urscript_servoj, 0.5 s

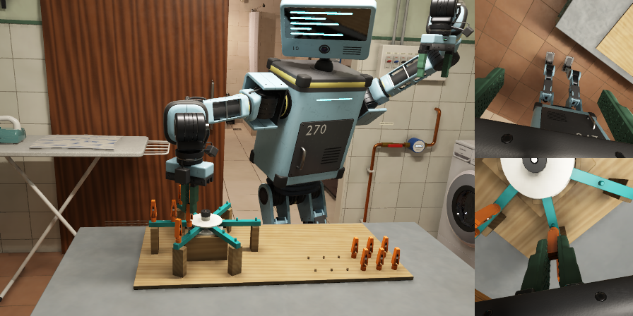R joints 84 80 -64 65 -96 95 -144, 395 -687 1038, 0 1 -100, 79 62 0, 11. L joints 143 28 -85 82 124 -116 63, 404 154 1373, 0 0 -100, 0 -100 0, 110. Torso joints 494. Base. Camera 1293 -1052 1445, -84 47 -27, 47 88 4
servoj([1.4703, 1.3948, -1.1148, 1.1322, -1.6719, 1.6647, -2.5133]) # right
rq_move(230) # right
servoj([2.4886, 0.4946, -1.4906, 1.4337, 2.1637, -2.0180, 1.1065]) # left
rq_move(0) # left
set_torso([0.494])
set_base([0.000, 0.000, 0.0000])

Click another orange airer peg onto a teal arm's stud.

servoj([1.4460, 1.4010, -1.1224, 1.1422, -1.6603, 1.6358, -2.5077]) # right
rq_move(255) # right
set_base([0.000, 0.000, -0.0001])
